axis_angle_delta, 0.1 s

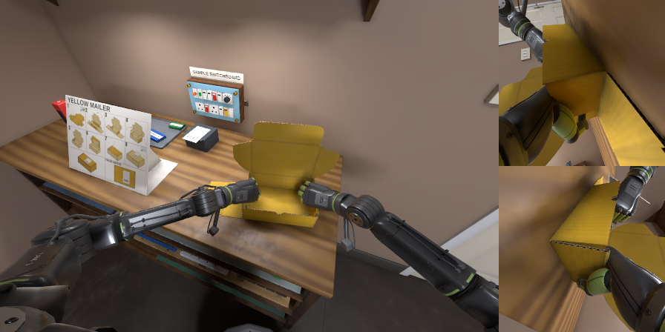R 567 -117 30, 75 -7 -66, 5 100 -4, 8, tips 11 41 123, 21 64 124, 4 64 124, -12 65 121, -27 65 109. L 556 110 38, 86 8 -50, -9 100 0, 0, tips 17 -37 105, 20 -50 108, 6 -45 62, -10 -43 56, -22 -42 51. Base. Head 12 43. Camera 99 17 587, 71 15 -69, 20 -98 0

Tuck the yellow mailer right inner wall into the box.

right position: -0.1 0.0 -1.3; rotation: 0.35 -0.86 0.36 2.7; gripper: 0.0; thumb: 0.5 1.5 -0.5; index: 0.0 -0.1 0.0; middle: 0.0 -0.1 0.0; ring: 0.0 -0.1 0.0; little: 0.0 0.0 0.0
left position: 0.1 0.2 -0.7; rotation: 0.35 -0.94 0.07 0.9; thumb: 0.2 -0.9 -0.4; index: 0.1 0.8 -0.6; middle: 0.0 0.0 0.0; ring: 0.0 0.1 0.0; little: 0.1 0.1 0.1
